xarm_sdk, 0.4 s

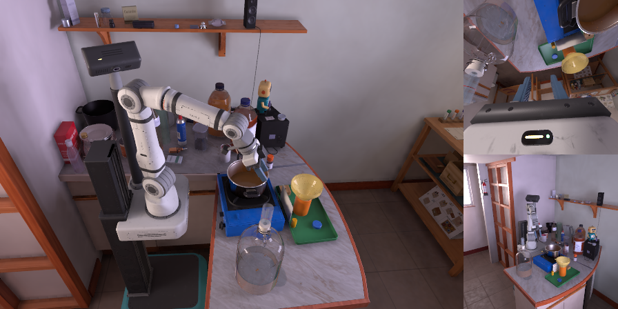R 475 -155 1302, 50 -9 -86, 21 98 2, 41. Base. Camera 275 -935 2037, 8 77 -63, 100 -7 4
arm.set_servo_cartesian([475.2, -155.3, 1302.0, 179.0, 30.4, 167.3])
arm.set_gripper_position(315)
base.move(0.0, 0.0, 0.0)

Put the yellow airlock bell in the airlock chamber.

arm.set_servo_cartesian([511.7, -107.5, 1265.1, 177.5, 31.5, 188.0])
base.move(-0.1, 0.0, 0.0)
